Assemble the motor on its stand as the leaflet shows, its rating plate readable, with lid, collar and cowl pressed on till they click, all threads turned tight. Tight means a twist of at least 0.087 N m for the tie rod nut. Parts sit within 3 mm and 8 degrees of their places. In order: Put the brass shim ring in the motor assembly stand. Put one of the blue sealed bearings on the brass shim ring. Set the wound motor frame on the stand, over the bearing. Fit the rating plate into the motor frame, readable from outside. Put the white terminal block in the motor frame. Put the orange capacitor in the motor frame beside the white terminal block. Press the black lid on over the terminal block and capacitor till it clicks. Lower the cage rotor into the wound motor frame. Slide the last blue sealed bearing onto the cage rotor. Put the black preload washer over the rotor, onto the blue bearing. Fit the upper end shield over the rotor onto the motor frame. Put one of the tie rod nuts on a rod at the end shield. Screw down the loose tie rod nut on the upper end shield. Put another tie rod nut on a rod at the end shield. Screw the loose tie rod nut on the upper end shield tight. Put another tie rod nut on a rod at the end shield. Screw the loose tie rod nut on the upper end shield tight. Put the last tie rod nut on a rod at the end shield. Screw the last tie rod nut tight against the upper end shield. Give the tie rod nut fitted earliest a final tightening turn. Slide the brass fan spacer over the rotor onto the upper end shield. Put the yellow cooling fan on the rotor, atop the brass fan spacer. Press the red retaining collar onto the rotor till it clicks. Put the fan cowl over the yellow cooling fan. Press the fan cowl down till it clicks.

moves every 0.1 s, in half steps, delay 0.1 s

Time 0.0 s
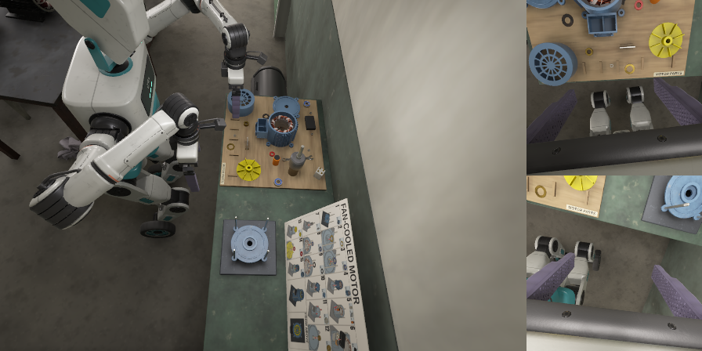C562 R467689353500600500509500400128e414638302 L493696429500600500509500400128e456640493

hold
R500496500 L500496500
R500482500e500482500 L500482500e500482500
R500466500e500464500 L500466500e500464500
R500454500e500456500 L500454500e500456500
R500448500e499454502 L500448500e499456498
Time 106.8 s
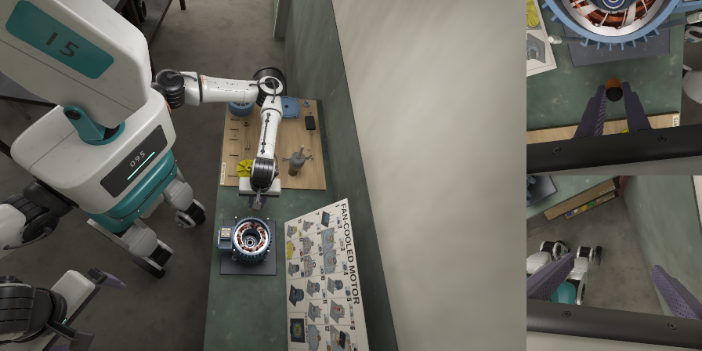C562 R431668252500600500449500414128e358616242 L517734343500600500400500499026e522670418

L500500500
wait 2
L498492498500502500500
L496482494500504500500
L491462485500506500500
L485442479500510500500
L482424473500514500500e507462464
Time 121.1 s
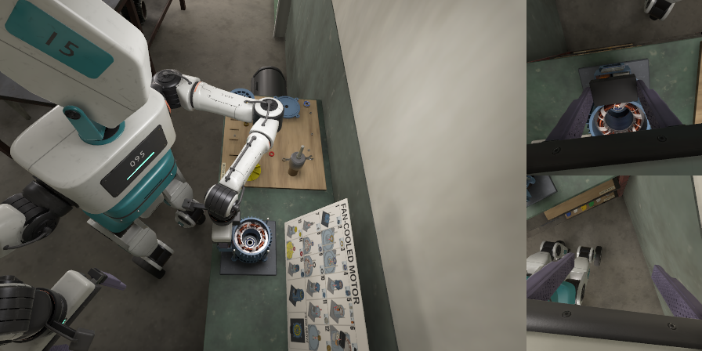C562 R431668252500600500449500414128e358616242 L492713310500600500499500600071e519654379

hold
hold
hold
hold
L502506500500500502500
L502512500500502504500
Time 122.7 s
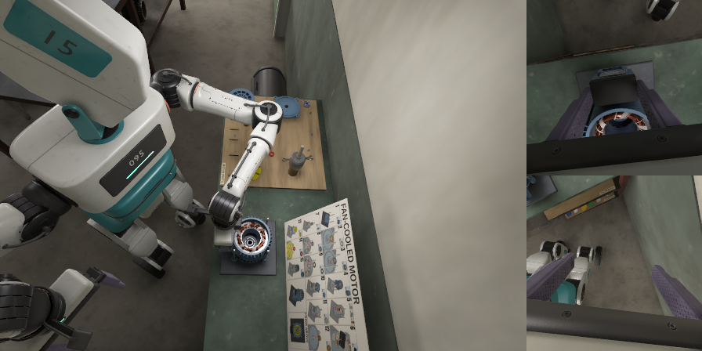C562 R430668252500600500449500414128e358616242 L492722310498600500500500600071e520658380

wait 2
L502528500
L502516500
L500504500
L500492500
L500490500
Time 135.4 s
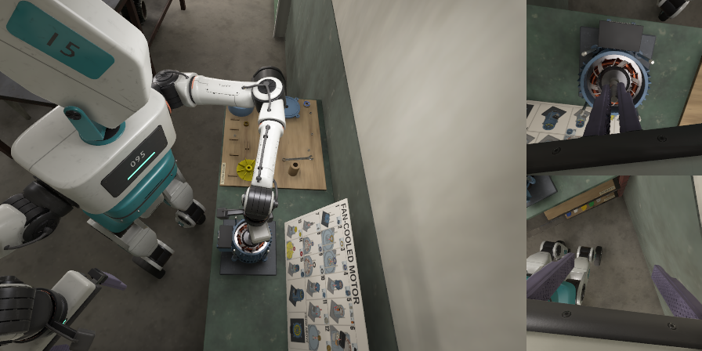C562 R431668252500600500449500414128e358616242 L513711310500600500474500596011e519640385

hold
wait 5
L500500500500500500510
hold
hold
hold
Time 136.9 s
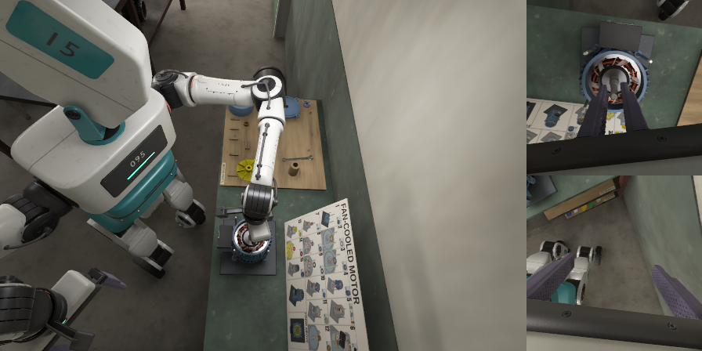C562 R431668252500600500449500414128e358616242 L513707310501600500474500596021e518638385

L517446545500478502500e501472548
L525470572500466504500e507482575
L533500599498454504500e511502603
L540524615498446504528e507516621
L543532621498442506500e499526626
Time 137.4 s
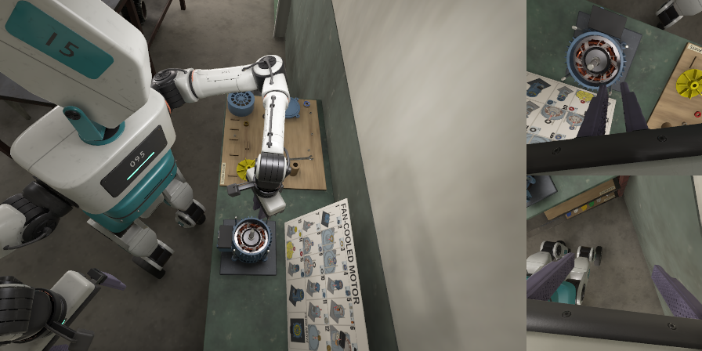C562 R430668252500600500449500414128e358616242 L518697326499600498449501586021e519634402

L543532619498442506500e489532624
L543534619498442504500e477534621
L543534621498442504500e466536616
L545532622496442502500e454536611
L545532620496442502500
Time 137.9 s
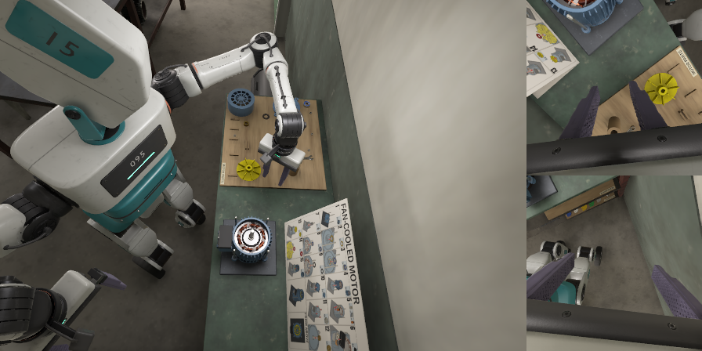C562 R431668252500600500449500414128e358616242 L530707359497600493411500545049e515643437

L545532620496442502500
L545534622498442502500
L547534622498442500500
L547534622496442500500
L547534622496442498500
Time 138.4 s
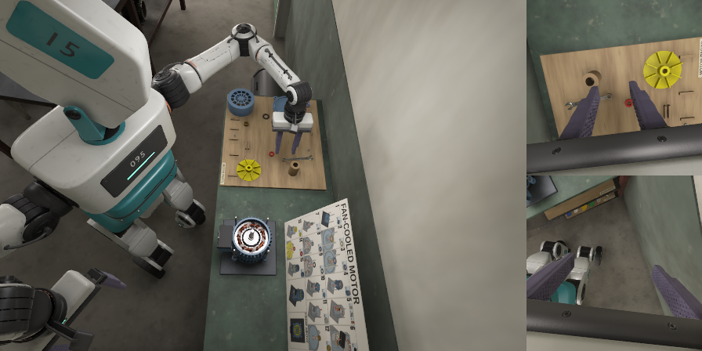C562 R431668252500600500449500414128e358616242 L543716393501599487400500490049e498655462

L547532622496442498500
L547532622496442498500
L549532622498442496500
L549532622498442496500e467518516
L547532622496442496500e475518510
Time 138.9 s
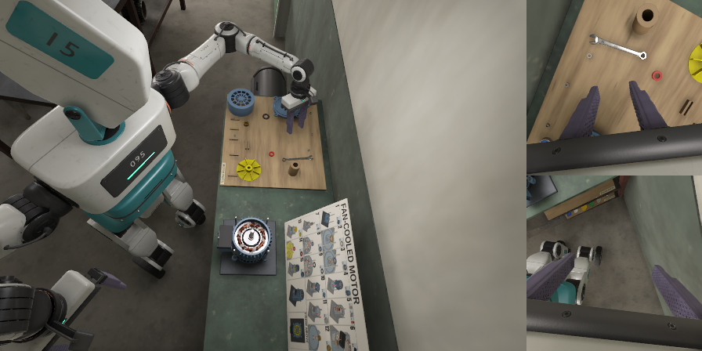C562 R431668252500600500449500414128e358616242 L555724424510598485418499443049e483662473

L547532622498442494500
L549532624498442494500
L549534624498442494500
L547532620500442494500
L542528607500450494500
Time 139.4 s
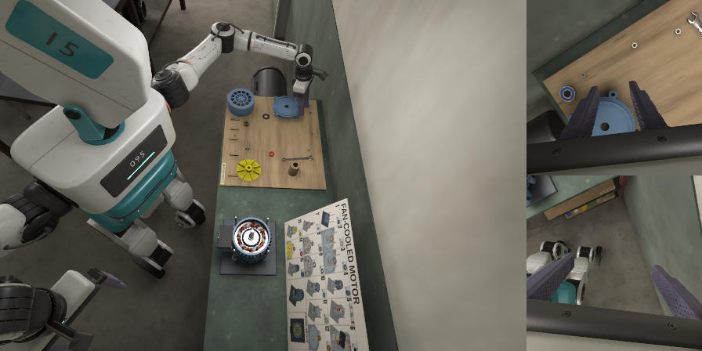C562 R430668252500600500449500414128e358616242 L570734462521597492467499406049e480663474

L534522587500460496500
L524514556502472496500
L516506529502484496500
L507502511
L504500502
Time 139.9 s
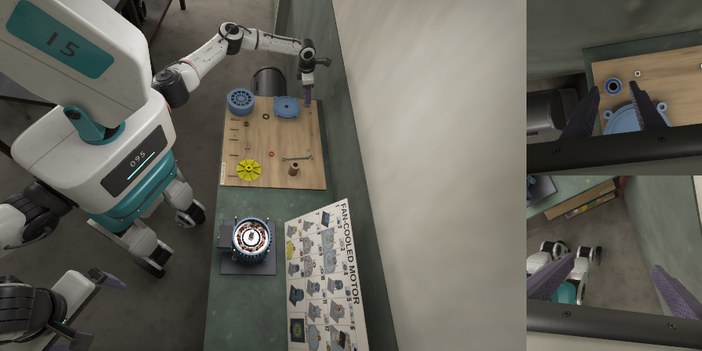C562 R431668252500600500449500414128e358616242 L577740483526597500500500400049e487661471

hold
hold
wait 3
L502500498
hold
hold
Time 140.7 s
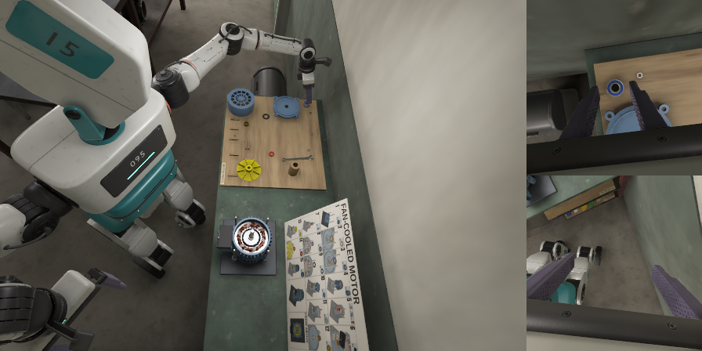C562 R431668252500600500449500414128e358616242 L578740483526596500501500400049e487661470

L500502500
L500512500
L500522500
L500534500
L500542500
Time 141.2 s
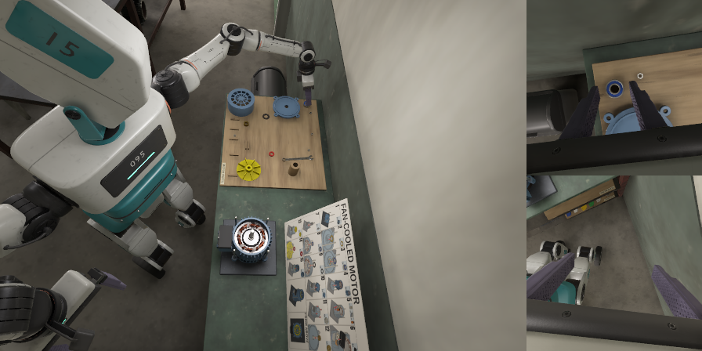C562 R431668252500600500449500414128e358616242 L578743483526597500501500400049e488661470

L500536500
L500524500
hold
L500502500
hold
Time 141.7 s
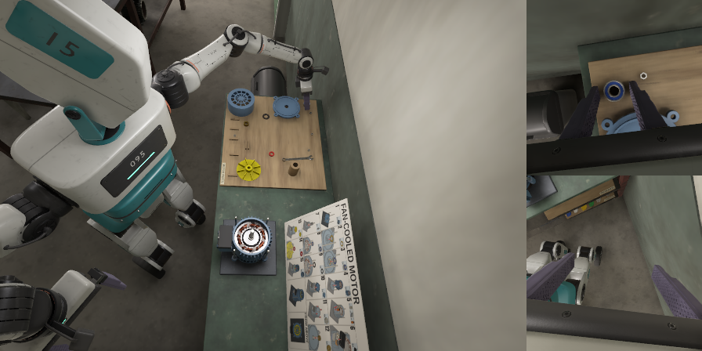C562 R431668252500600500449500414128e358616242 L578750483526596500501500400049e490661468

hold
L500500500500500502477
hold
L500500500500500500500
hold
hold
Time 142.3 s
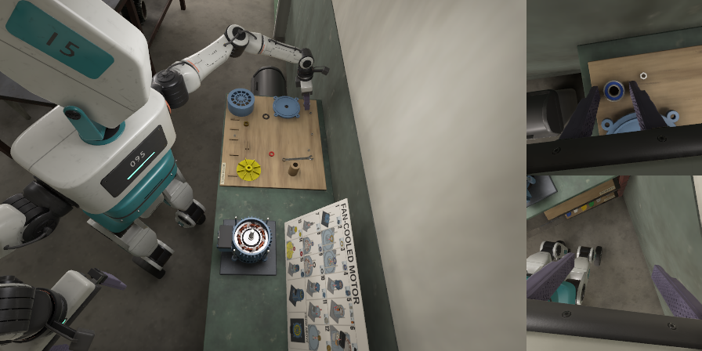C562 R431668252500600500449500414128e358616242 L578750483526597500501500400039e491661468

hold
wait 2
L500488500500500500504
L498476496
L493464483500504500500
L488454467500510500500
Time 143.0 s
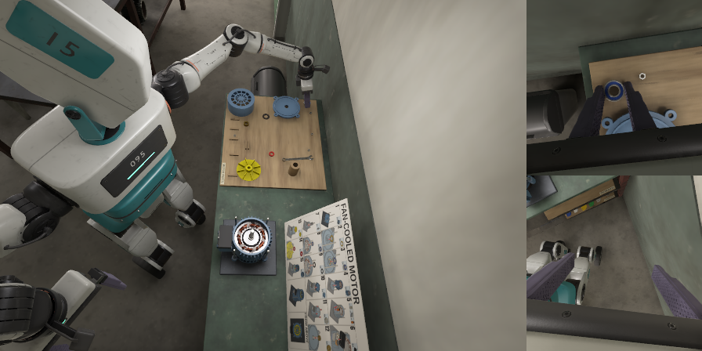C562 R431668252500600500449500414128e358616242 L578748483526597500501500400034e490661469

L480454446500516500500
L473458426500522500500
L468466411500526500500
L465472403498528502500e475514510
L463474401498530502500e481510509
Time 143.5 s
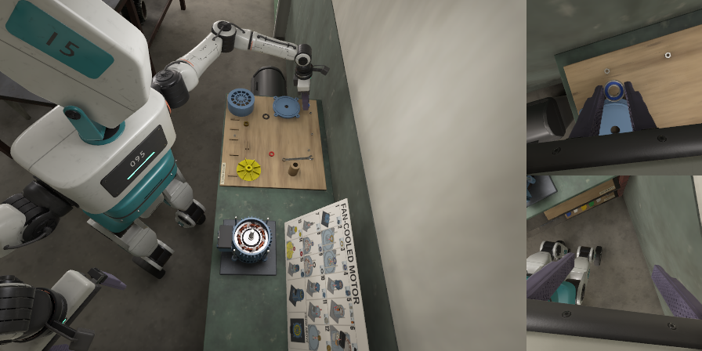C562 R430668252500600500449500414128e358616242 L572736466526596497484501401034e480663474

L465474401498530502500e488502505
L463476399500530502500e496500502
L463474399500530502500e504500498
L465474401498530502500
L465474401498530502500
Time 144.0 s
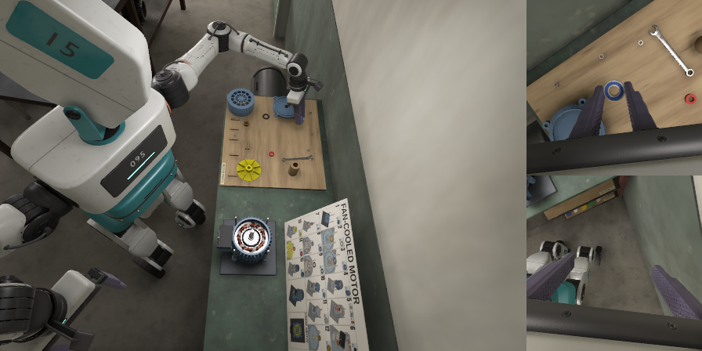C562 R431668252500600500449500414128e358616242 L562729438524597490457501410034e477664476

L463476401498530500500
L463474399498530500500
L463474401500530502500
L465474403500530502500
L465474401498530500500
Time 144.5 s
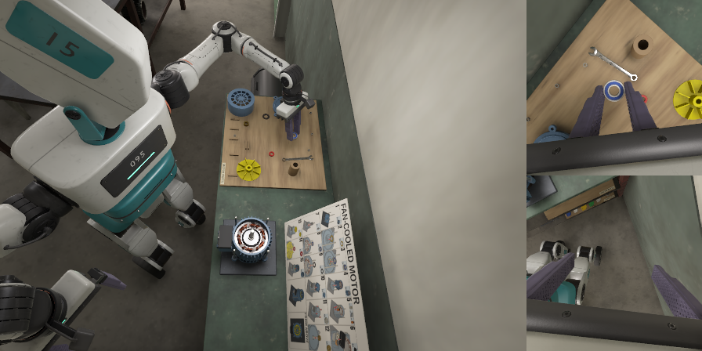C562 R430668252500600500449500414128e358616242 L553722414520597483435501424034e483661473

L463474401498528500500
L463474403500528502500
L463474403500530502500
L463472401498530500500e550470453
L463472403498530500500
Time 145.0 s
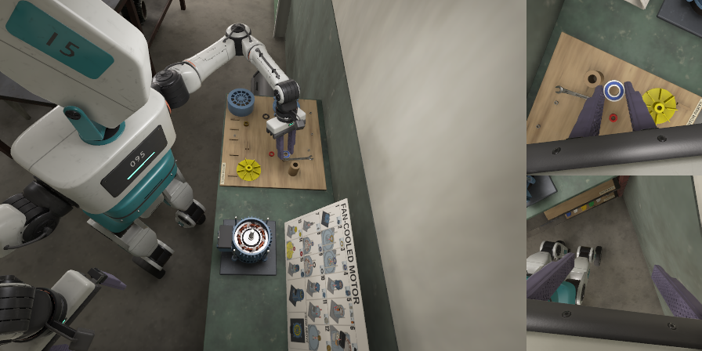C562 R431668252500600500449500414128e358616242 L541714384513597479415500448034e496657463

L465472403498528500500
L463476403500528500500
L465474403500530500500
L463472403498530500500e542468425
L463474403498530500500e536466420
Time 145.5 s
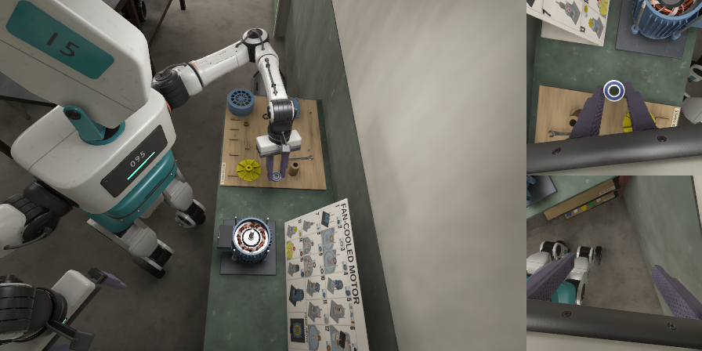C562 R431668252500600500449500414128e358616242 L531707356507597476403500474034e511648446

L463474403498528500500e532470416
L465472403498528502500e526472412
L463472403498530500500
L463476403498530500500
L465480405500528500500
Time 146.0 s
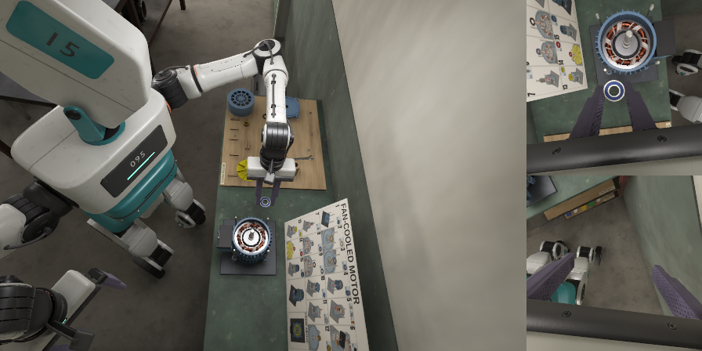C562 R431668252500600500449500414128e358616242 L522700332500597475400500499034e519640421

L468484415498524500500
L473490430498520500500e499490434
L481496455498514500500
L490498475498508500500
L497498490498504500500
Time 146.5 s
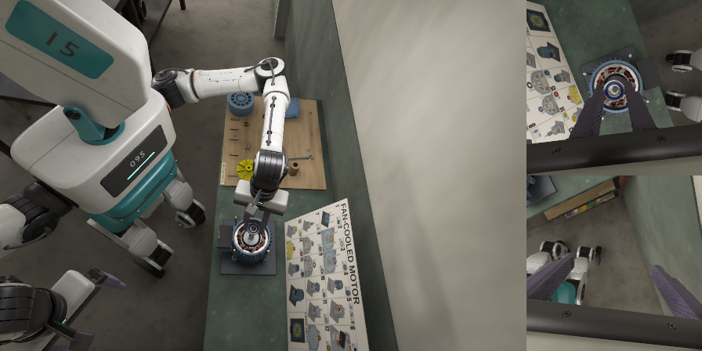C562 R431668252500600500449500414128e358616242 L513696309494597475403499523034e520637400

L500500496
hold
hold
hold
L502506506
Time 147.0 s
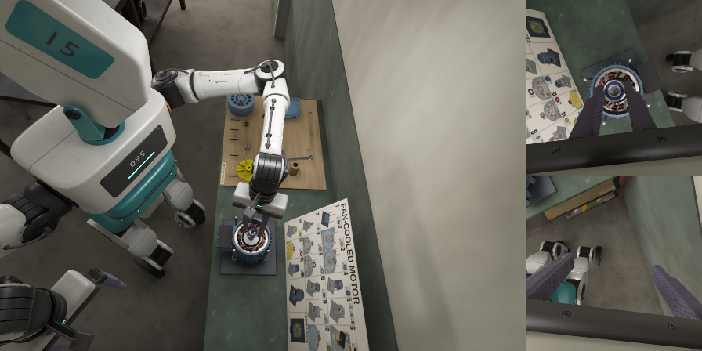C562 R431668252500600500449500414128e358616242 L512696307493597475403500525034e520637399

L503512512
L503520514502500500500
L503526512
L502532506
L502538502500500498500
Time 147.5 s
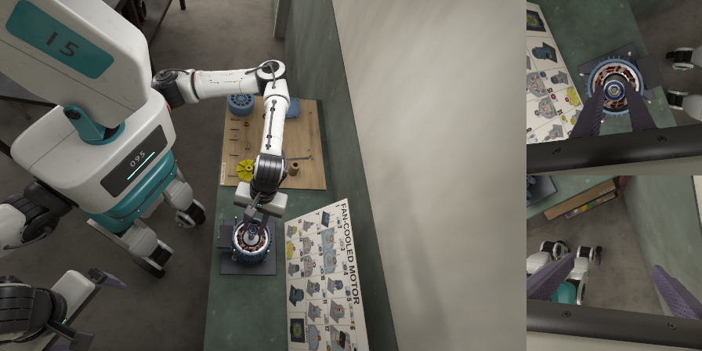C562 R431668252500600500449500414128e358616242 L513701310493597476403500525034e521639401

L500548500
L500554500e504518500
L500550500e504518502
L500540500e504518502
L500534500e502512500
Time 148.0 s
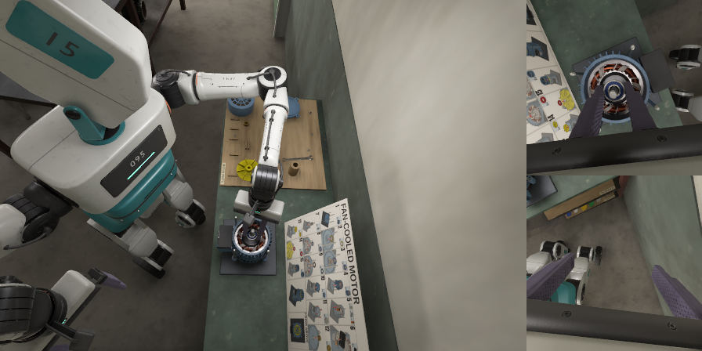C562 R430668252500600500449500414128e358616242 L513714309494597475403500526034e522645401

L500538502
L500544502
L500544500
L500536500
L500534502
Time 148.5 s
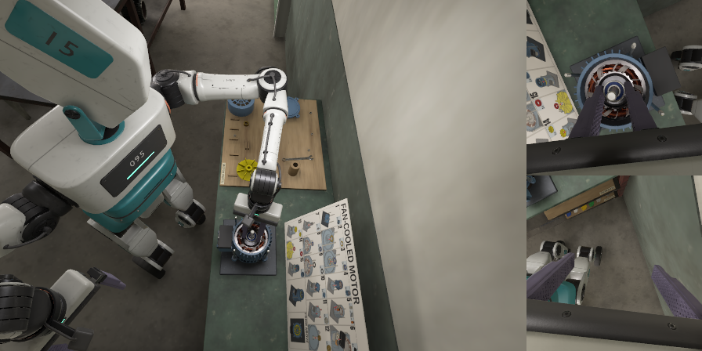C562 R430668252500600500449500414128e358616242 L513718309494596474403501526034e523647401

hold
hold
hold
hold
L502510502
L502500502502498500511
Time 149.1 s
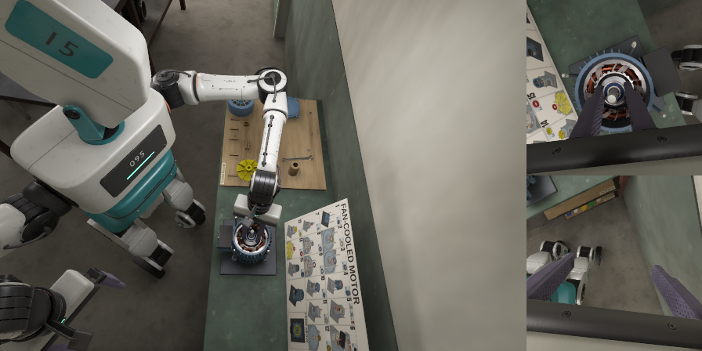C562 R430668252500600500449500414128e358616242 L512720309494596474403501526033e523648401

hold
L502498502502500500500
hold
hold
hold
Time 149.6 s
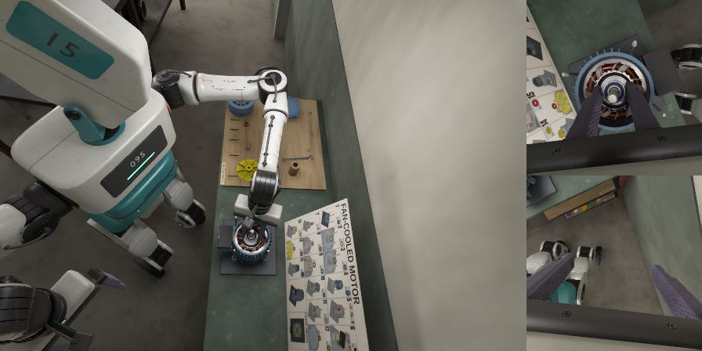C562 R431668252500600500449500414128e358616242 L513720309494597475403500526039e523648401

L500498500
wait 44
L500488500
L500472500
L500442502
L502410506498498500500
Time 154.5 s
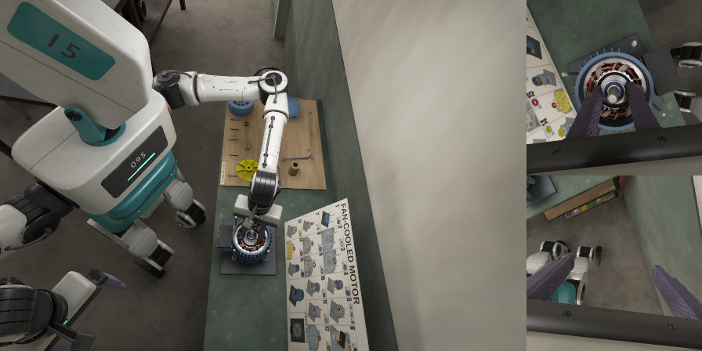C562 R431668251500600500449500414128e358616242 L513719310494597477403500526039e523648400

L503392514494492500500e490448525
L506398534496486500500e491452545
L507444569502480500500e491472564
L512498587506474500503
L513520597506472500500
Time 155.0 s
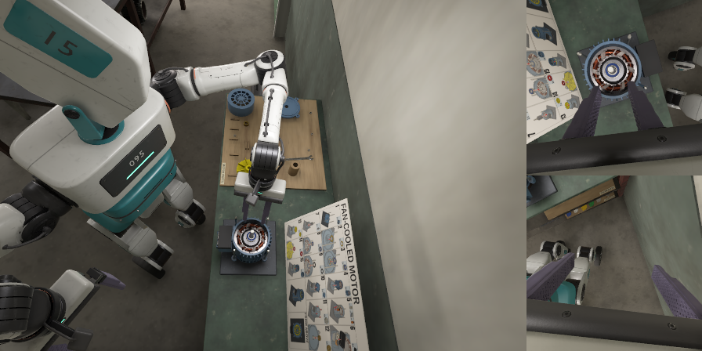C562 R430668252500600500449500414128e358616242 L514701321497597476401501514044e521638409

L511528603506470500500
L510532605506470500500
L511532603506470502500
L511532603508470503500e468520586
L513530603508470501500
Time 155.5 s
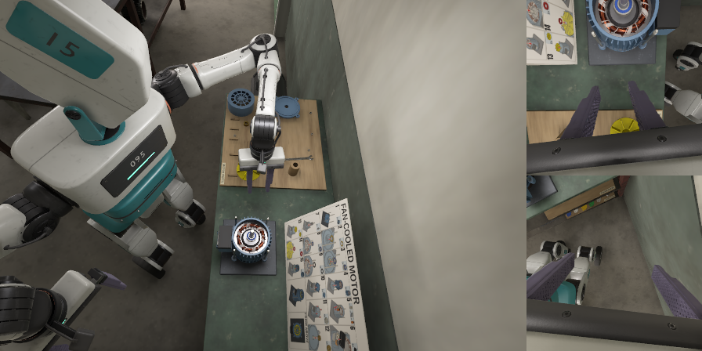C562 R431668252500600500449500414128e358616242 L517707346503598480401500488047e516644435

L511528603506470500500
L511530603506470502500
L511530603506470502500
L511530603506470502500
L511530603506470502500
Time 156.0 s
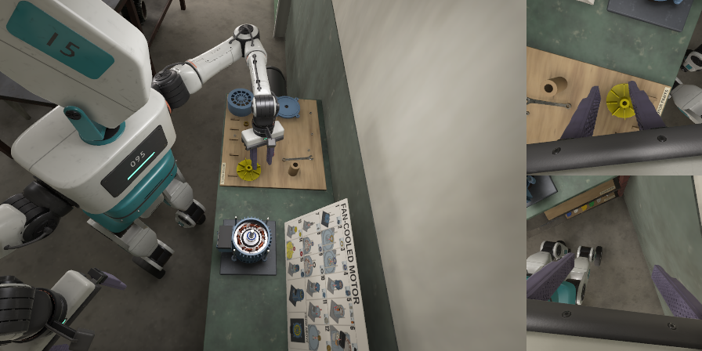C562 R431668252500600500449500414128e358616242 L520716378506599487410500457047e502653458

L511530601506470502500
L511530603506470504500
L511528603506470504500
L509528603506468502500e427532533
L509530601506468502500e432530527
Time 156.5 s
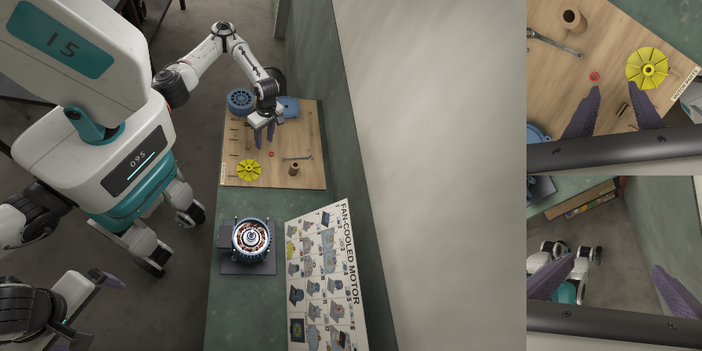C562 R431668252500600500449500414128e358616242 L523725407506600493426499432047e481663474

L511530601504470504500e436522521
L511528603504470504500e441520516
L509528603506470504500e445516514
L509530601506470504500e457510509
L509530601504470504500e466506506
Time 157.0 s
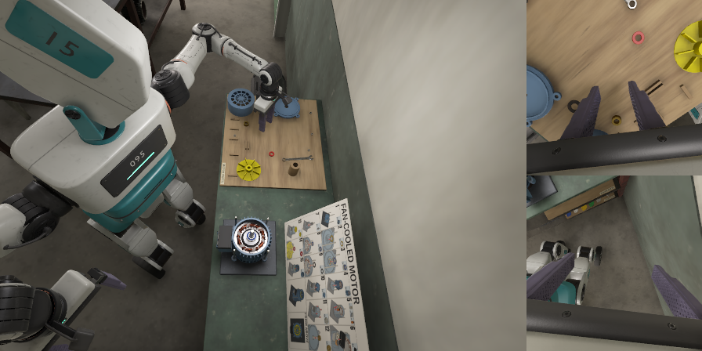C562 R431668252500600500449500414128e358616242 L525732432504600497447499415047e463669479

L509528599504470504500e468506506
L508524589504474502500e478508502
L507520573502478502500
L504514548502484502500
L502508526502492500500
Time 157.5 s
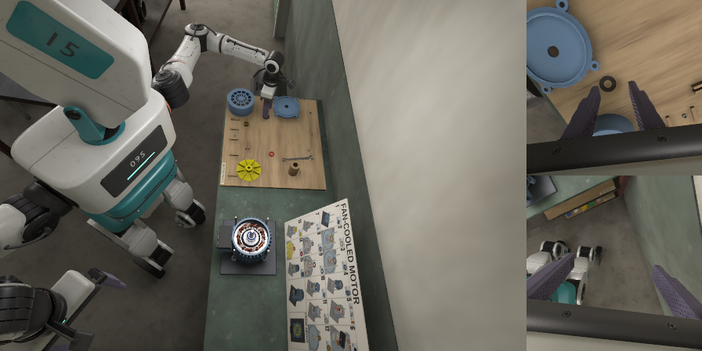C562 R431668252500600500449500414128e358616242 L528740459500600499473499404047e456671481

L503502510
hold
L500500500
hold
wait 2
L500506498
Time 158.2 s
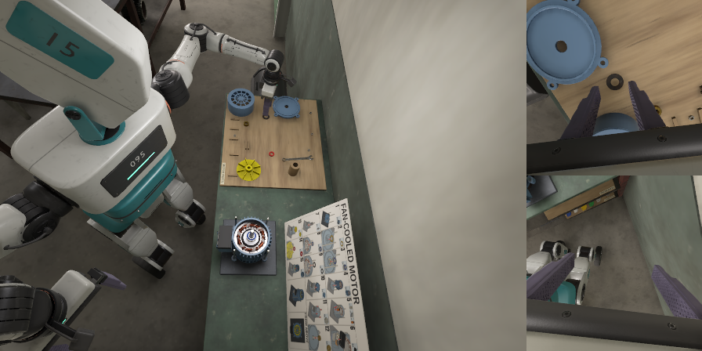C562 R431668252500600500449500414128e358616242 L528741461500600500474500403047e455671481

L500516498
L500526498
L500534500
L500536500
L500532500
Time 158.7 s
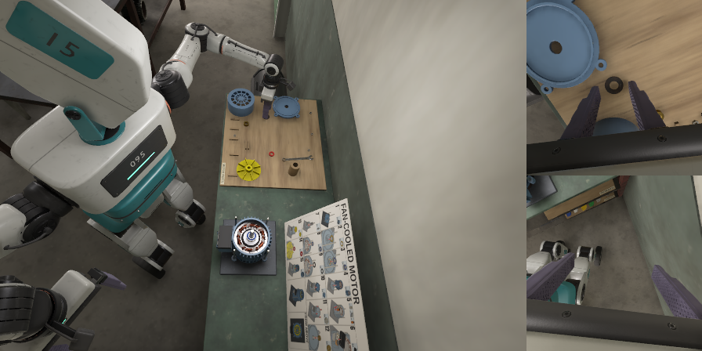C562 R431668252500600500449500414128e358616242 L528746461500600500474500403047e456671481

L500524500
L500514500
L500506500e502508498
hold
hold
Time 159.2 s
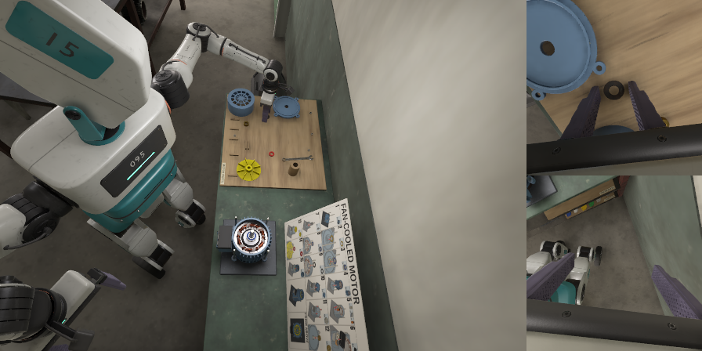C562 R430668252500600500449500414128e358616242 L528751461500600500474500403047e457671480

L500504500500500500481
hold
hold
hold
hold
hold
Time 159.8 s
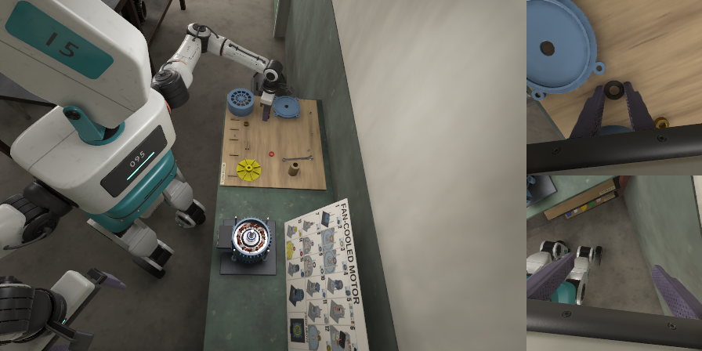C562 R430668252500600500449500414128e358616242 L528751461500600500474500403033e457671480

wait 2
L500492500
L498478496
L497460482500504500500
L496448466500508500500
L494448441500514502500e512500499
L492454419500520502500
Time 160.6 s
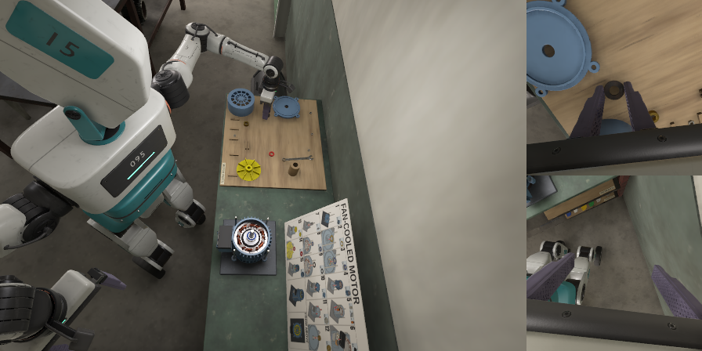C562 R430668252500600500449500414128e358616242 L528743457501600500471500404033e456670481

L493460405500522500500
L491466397500524500500
L490468393500526502500
L490468393498526502500
L490468395498526502500
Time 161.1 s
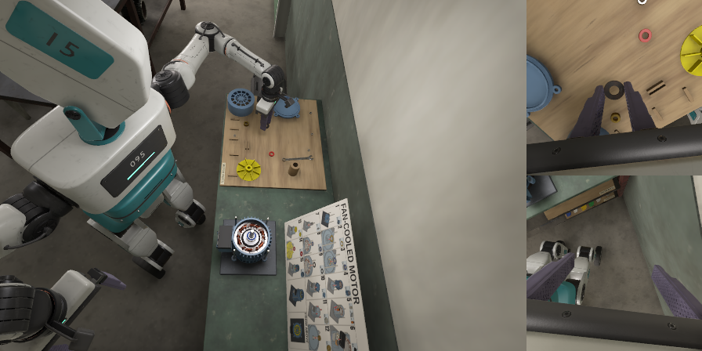C562 R430668252500600500449500414128e358616242 L525732431500600501451501413033e468667479

L490468395498526500500
L490468395498526500500
L490468395498526502500
L490468393498526502500
L490468393498524500500e579458432
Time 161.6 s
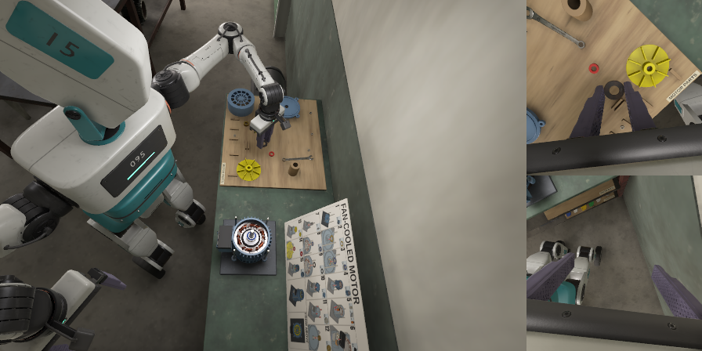C562 R430668252500600500449500414128e358616242 L522724404500600501433501426033e490659468

L492468395498524500500e574450423
L492466395498526500500
L490468395500526500500
L490468393498526500500
L490468393498526500500
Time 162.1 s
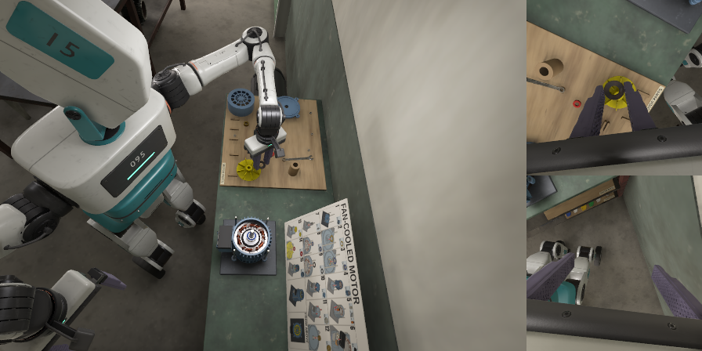C562 R431668252500600500449500414128e358616242 L520715375500600501417500445033e511647446

L490468395498526500500
L490468395498526500500e525468400
L490468395498526500500e516466397
L492468395498524500500
L490468395498524500500
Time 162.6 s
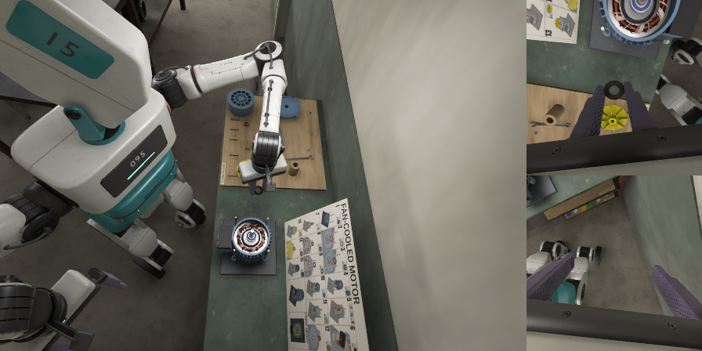C562 R431668252500600500449500414128e358616242 L516705342500600501405500469033e520638417

L490470393498526500500
L490474395498526500500
L493482407498522498500
L494490423498518498500e481492426
L496496448498514500500
